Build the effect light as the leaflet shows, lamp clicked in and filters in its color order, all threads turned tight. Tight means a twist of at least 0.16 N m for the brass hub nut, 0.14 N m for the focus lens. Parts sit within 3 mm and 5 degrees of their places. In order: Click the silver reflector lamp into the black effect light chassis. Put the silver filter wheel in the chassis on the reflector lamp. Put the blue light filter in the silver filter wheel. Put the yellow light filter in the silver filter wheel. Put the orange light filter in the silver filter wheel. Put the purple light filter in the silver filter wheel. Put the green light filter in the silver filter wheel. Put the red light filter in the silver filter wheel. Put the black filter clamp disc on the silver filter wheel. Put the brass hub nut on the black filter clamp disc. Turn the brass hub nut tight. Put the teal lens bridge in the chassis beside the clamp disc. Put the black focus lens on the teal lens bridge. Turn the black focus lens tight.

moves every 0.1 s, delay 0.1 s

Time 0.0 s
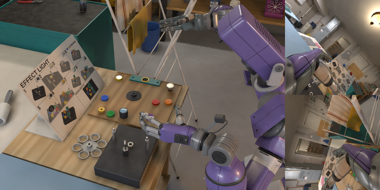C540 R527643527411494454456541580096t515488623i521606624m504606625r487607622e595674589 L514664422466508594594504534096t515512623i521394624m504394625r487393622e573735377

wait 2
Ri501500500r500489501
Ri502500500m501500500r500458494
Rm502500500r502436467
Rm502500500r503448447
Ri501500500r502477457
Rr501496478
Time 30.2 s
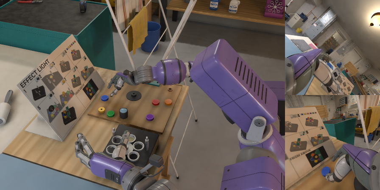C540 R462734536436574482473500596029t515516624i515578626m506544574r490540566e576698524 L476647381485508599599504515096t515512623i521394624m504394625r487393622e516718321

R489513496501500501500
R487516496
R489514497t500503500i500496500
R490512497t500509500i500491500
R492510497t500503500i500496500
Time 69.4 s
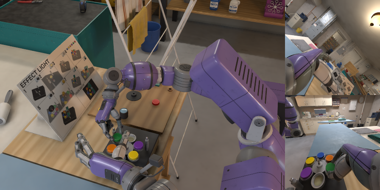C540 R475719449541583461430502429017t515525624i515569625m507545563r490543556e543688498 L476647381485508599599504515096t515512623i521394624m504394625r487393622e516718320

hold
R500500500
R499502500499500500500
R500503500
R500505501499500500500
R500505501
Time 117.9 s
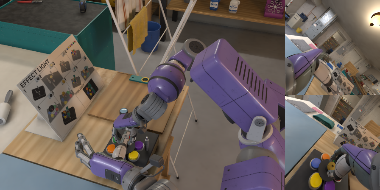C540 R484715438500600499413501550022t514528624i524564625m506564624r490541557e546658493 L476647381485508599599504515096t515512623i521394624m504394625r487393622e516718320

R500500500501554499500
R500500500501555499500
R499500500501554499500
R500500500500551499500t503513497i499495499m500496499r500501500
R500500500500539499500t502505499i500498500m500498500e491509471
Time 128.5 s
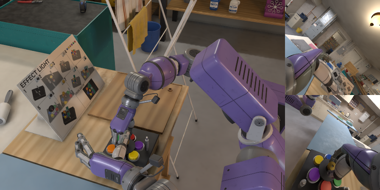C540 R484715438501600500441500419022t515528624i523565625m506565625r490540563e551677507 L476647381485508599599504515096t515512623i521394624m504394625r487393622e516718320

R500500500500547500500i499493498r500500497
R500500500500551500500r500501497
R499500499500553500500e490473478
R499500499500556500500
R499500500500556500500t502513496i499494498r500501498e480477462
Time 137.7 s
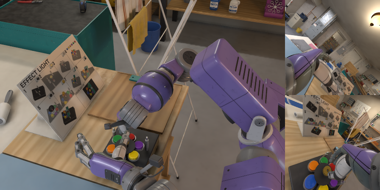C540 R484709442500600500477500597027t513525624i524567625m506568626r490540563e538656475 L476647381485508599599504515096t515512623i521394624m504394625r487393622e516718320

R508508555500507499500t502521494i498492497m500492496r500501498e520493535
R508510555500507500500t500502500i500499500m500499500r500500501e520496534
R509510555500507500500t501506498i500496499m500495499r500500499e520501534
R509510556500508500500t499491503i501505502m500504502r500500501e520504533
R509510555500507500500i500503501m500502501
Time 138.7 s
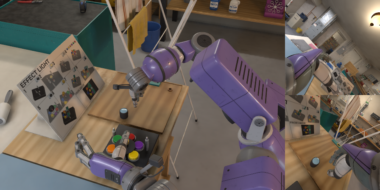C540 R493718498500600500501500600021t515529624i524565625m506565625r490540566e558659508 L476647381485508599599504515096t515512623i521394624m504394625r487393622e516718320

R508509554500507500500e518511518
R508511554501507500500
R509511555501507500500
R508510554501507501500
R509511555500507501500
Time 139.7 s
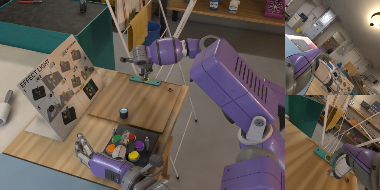C540 R502728554501600499526500597021t515529624i524565625m506565625r490540566e570671520 L476647381485508599599504515096t515512623i521394624m504394625r487393622e516718320

R506509546501506501500
R503505529
hold
R499499500
hold
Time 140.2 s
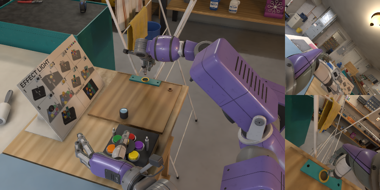C540 R505732573500600499534500594021t515529624i524565625m506565625r490540566e566676519 L476647381485508599599503515096t515512623i521394624m504394625r487393622e516718320

R500502500
R499509499
R499517499
R499521499
R500519500501501501500t500503500i500497500m500497500
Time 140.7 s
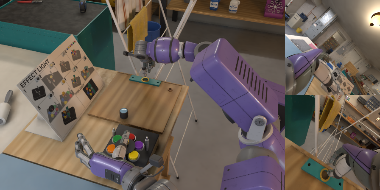C540 R505735572500600500534500594021t515529624i524565625m506565625r490540566e566677519 L476647381485508599599504515096t515512623i521394624m504394625r487393622e516718320

R500516500t500506500i500495500m500495500
R500513500500500500500i500495500m500495500
R500508499t500505500i500495500m500495500
Rt500505500i500495500m500498500
Rt500505500i500500499m501500500
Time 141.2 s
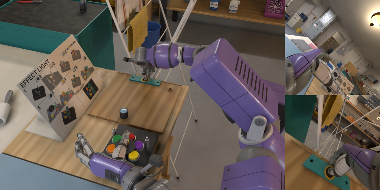C540 R505742572500600501534499594011t515534625i524560626m506560625r490540566e566681520 L476647381485508599599504515096t515512623i521394624m504394625r487393622e516718320

Rt500505500i500501500m500501500
Rt500503499i499496499m500498499
Rt501506497i499492498m499495498r500500498
R500502500i499493498r500500497
Rt501505498
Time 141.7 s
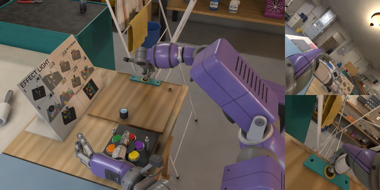C540 R505742572500600501534499594004t515539624i524558626m506559625r490540566e566681520 L476647381485508599599504515096t515512623i521394624m504394625r487393622e516718320

Ri499497499m500497499r500500498
Rr500501498
hold
hold
R499488496
R498475490
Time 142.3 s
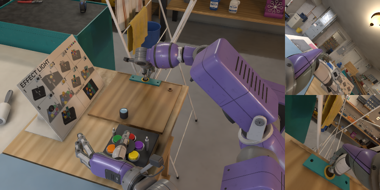C540 R505742573500600501534499594003t515540624i523557625m506558625r490541562e566681520 L476647381485508599599504515096t515512623i521394624m504394625r487393622e516718320

R496470474499500501500t500506498i500496499e507478501
R495477458i500496499m500497499r500500499
R494483448499500500500t500504498i500497499
R493485444498500500500t500495502i500501501m500501502r500499505
R493487444t500498502i500498501m500498502r500499505e496486494
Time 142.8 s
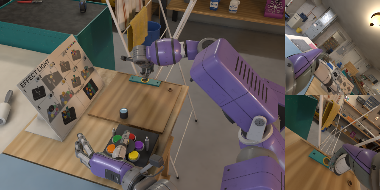C540 R503730555499600500534500594000t515544622i523554624m506555624r490541561e569673520 L476647381485508599599504515096t515512623i521394624m504394625r487393622e516718320

R493487443498500500500
R493487444t500502501i500496500m500495500
R493486444498500500500t500505498i499496498m500496498
R494489454t501514495i498492497m500493496r500500497
R496494474t502519492i498490496m499491495
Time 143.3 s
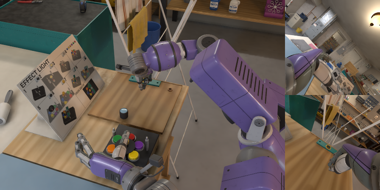C540 R499724526498600498534503594000t515542624i523551625m506551625r490540566e566667517 L476647381485508599599504515096t515512623i521394624m504394625r487393622e516718320

Rt501510497i499495499m500496498r500500497
Rt500502500i500498500m500499500r500500497
R500500501500500500500
R501502510502500499500t500500499i500501499m500502500r500500499
R503505525505500498500t500493500i501507500m500507500r500500502
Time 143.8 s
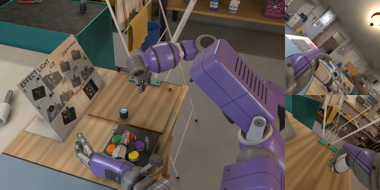C540 R499723523498600498534503594000t515543624i524551626m506551625r490540561e564666515 L476647381485508599599504515096t515512623i521394624m504394625r487393622e516718320

R505509540508499497500t500488500i501514501m500512500r500500505
R506511549510499497500t500487500i500512500m500511500
R506511552510499497500t500491500e502506504
R506511553510499496500
R505510552511499497500i499501500
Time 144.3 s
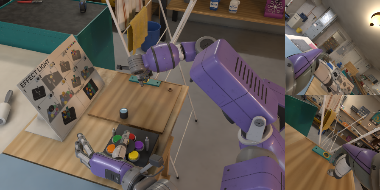C540 R501728545504599512533488594019t515530624i524564625m506564625r490540566e566669517 L476647381485508599599504515096t515512623i521394624m504394625r487393622e516718320

R505512552511499497500
R505511547510499497500
R505509542509499497500
R503505527506500498500
R501503512
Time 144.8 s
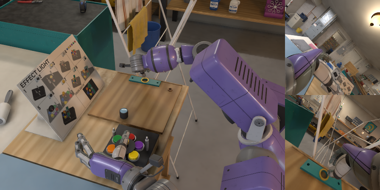C540 R505732570510596527530471591021t515529624i523565625m506564625r490540566e565676518 L476647381485508599599504515096t515512623i521394624m504394625r487393622e516718320

hold
R500500500501499501500
hold
R500500500
hold
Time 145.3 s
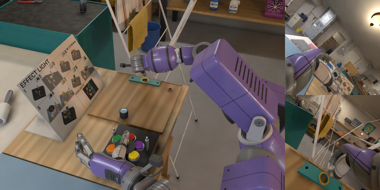C540 R505733571509595529530469590021t515529624i523565625m506564625r490540566e565677518 L476647381485508599599504515096t515512623i521394624m504394625r487393622e516718320

hold
R500507500
R500514500500501499500
R500517501
R499515501
R500513500
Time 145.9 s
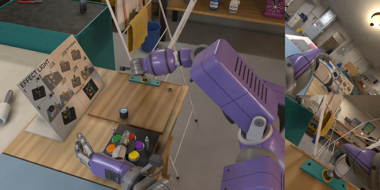C540 R504738571510595529530469590021t515529624i523565625m506564625r490540566e563679518 L476647381485508599599503515096t515512623i521394624m504394625r487393622e516718320

R500510499
R499507494
R497503489
R495501484
R493500481
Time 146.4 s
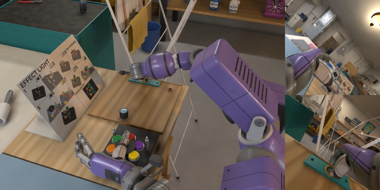C540 R504741568510595529530469590018t515531623i523565625m506564625r490540566e562681517 L476647381485508599599504515096t515512623i521394624m504394625r487393622e516718320

R492500480t499496501
R494501482
R496501488t500496501
hold
Rt500495501
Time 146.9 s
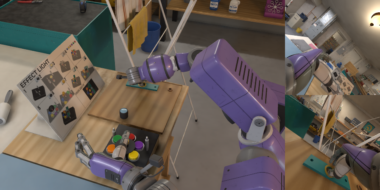C540 R501741560510595529530469590019t515531624i523565625m506564625r490540566e560681516 L476647381485508599599504515096t515512623i521394624m504394625r487393622e516718320

R500501500
R500501500499500500500
R500501503495499502500t500494502
R501501506491498503500
R502502507488498504500
R501503505486498505500t500495501
R501504504484498505500
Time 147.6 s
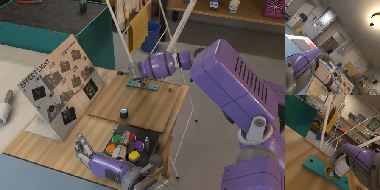C540 R501741561506598519530480593021t515528625i523565625m506564625r490540566e563680518 L476647381485508599599504515096t515512623i521394624m504394625r487393622e516718320

R501504504485498505500t500503500i500497500m500498501
R501504503490499503500t500508499i500495500m500496500
Rm500495500
Rt500509499i500495500m500495500
Rt500507499i500495500m500495500
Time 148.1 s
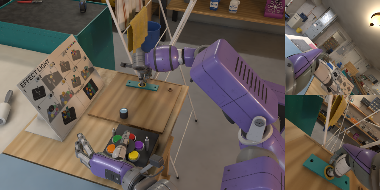C540 R501742562500600500528501596014t515532625i523561625m506561625r490540566e567681520 L476647381485508599599504515096t515512623i521394624m504394625r487393622e516718320

R501502501i500495500m500495500
Rt500505500i500495500m500495500
Rt500504500i500494500m500495500
Rt500501499i500498499m500499499
Rt501509497i499496498m499496498r500500499
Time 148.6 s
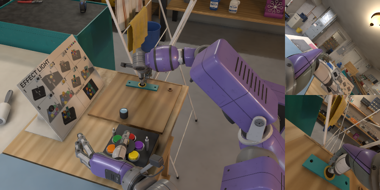C540 R501742562499600500528500596003t515537625i524555626m507555626r490540566e567681520 L476647381485508599599504515096t515512623i521394624m504394625r487393622e516718320

Rt502516493i498493496m499493495r500500497
R500502500t502521491i498491496m499491495
Rt502520492r500500497
Rr500500497
Ri498491497
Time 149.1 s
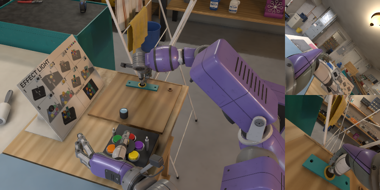C540 R501743562500600500528500596001t515539624i524554625m506554625r490541562e567681520 L476647381485508599599504515096t515512623i521394624m504394625r487393622e516718320

R500499500r500500497
R500487497
R499475492r500501497e502485499 Le500501500
R497470475e503482499
R496475458499501500500e502484498
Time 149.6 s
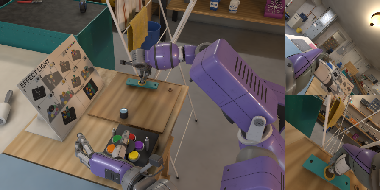C540 R501736560500600500528500596001t515539624i524554625m506554625r490541558e568678520 L476647381485508599599504515096t515512623i521394624m504394625r487393622e516718320

R495480448r500501498e497486496
R494483445498501500500e494488494
R494486444498501500500e490491492
R494484443498501501500e488489490
R494485443498501500500e485489487
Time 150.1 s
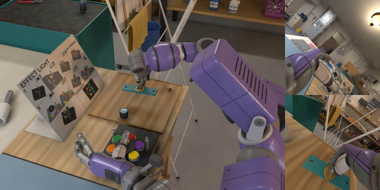C540 R498727533499600498530502596001t515539624i524554625m506554625r490542556e566672518 L476647381485508599599504515096t515512623i521394624m504394625r487393622e516718320

R494484443498501500500e484485484
R494485445498501500500e483482481
R494485443498501500500e482479477
R495486443498502500500e481479474
R494485443e480482472
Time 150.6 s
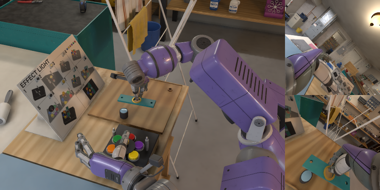C540 R495720504498600496531505595001t515539624i524554625m506554625r490542556e558664510 L476647381485508599599504515096t515512623i521394624m504394625r487393622e516718320

R494485446498501500500e482482471
R494485445498501500500e483482468
R494485444498501501500e483484466
R494485443498501500500e483488465
R495485445498501500500e485485461
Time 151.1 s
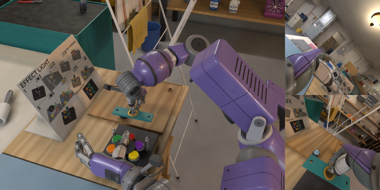C540 R492712476497600494533507594001t515539624i524554625m506554625r490542556e549654494 L476647381485508599599504515096t515512623i521394624m504394625r487393622e516718320

R495488448e487487461
R496499459i497490496m500492497r499501500e489497471
R497509473499501500500e491504483
R499511488
hold
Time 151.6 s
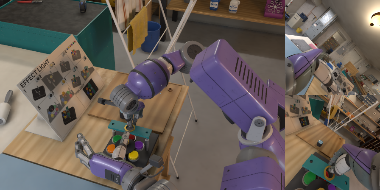C540 R489711455497600492535508593001t515539624i523554625m507554625r489543556e542651478 L476647381485508599599503515096t515512623i521394624m504394625r487393622e516718320

hold
hold
R500501500500499500500
R500503500501499499500
R500506500502500499500
R500508500
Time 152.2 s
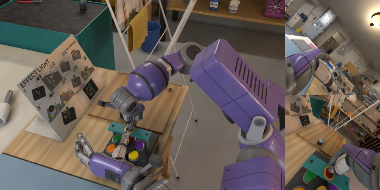C540 R490712455498600493534508594001t515539624i523554625m507554625r489543556e541652477 L476647381485508599599504515096t515512623i521394624m504394625r487393622e516718320

R500510499
R500510500
R500506500
hold
hold
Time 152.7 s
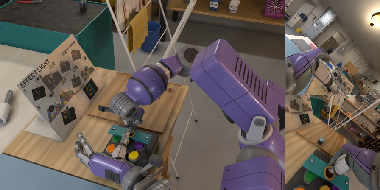C540 R490717455498600494534506594001t515539624i523554625m507554625r489543556e540654477 L476647381485508599599503515096t515512623i521394624m504394625r487393622e516718320

R500501500t502514495i499493497m499493497
Rt501505499i500497499m500498499
Rt500499500i500501500m500501500
R500499500t500499500i500501500
R500498500t500499500i499502500m500502500
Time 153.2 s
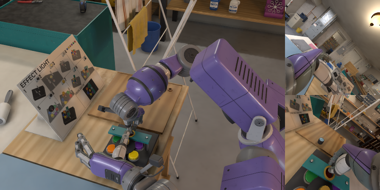C540 R490717455498600494535506594003t515537624i523555626m507555626r489543556e540654477 L476647381485508599599504515096t515512623i521394624m504394625r487393622e516718320

R500495500t500498500i499503500m500503500
R500487501500499500500t500495500i500506500m500507500r500499502
R499480505500497500500t500498500i501503500m500503500r500498504
R496484515500492500500t500493500i501506500m500506500r500499505
R494493526501486500500t501489500i501510500m499510500r501499505
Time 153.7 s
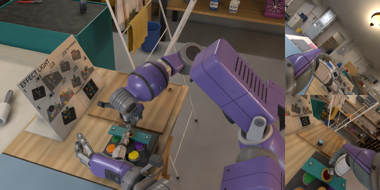C540 R489711456498600494532507595012t514533624i523560626m507561626r489542559e541652477 L476647381485508599599504515096t515512623i521394624m504394625r487393622e516718320

R493504532501483500500t501484500i500515500m499515500r501499505e511497521
R492509533501482500500t500486500i500514500m499514500r501499505
R492512533502482501500t500492500i500509500
R492512532502482501500
R493512533502482500500
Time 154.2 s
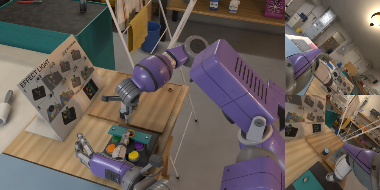C540 R485714472499600496502504600047t515516624i523578626m506578626r490541566e547652488 L476647381485508599599504515096t515512623i521394624m504394625r487393622e516718320

R492512533501482500500
R492512533501483501500
R492512533501483501500e514516528
R493512533502482501500
R493513532502482501500
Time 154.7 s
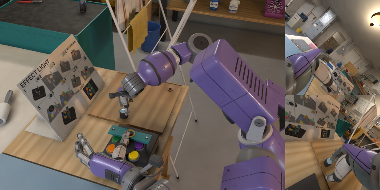C540 R482720489500600498471502596048t515516624i523578626m506579626r490541566e553657501 L476647381485508599599504515096t515512623i521394624m504394625r487393622e516718320

R493511530501484501500
R494510526501486500500
R497505516501492500500
hold
hold
